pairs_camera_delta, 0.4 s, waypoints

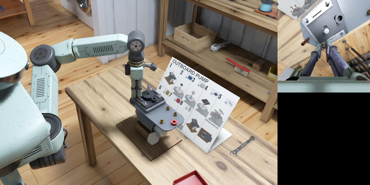R -11 -4 1189, 0 78 63, 7 63 -78, 12. Base. Camera 1008, 0 -78 -63

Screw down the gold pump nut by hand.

position x=+0 y=+0 z=-1 rotation rx=-0.2 ry=+41.5 rz=+33.7 grip=-4 | base forward=+0 left=+0 turn_left=+0.0
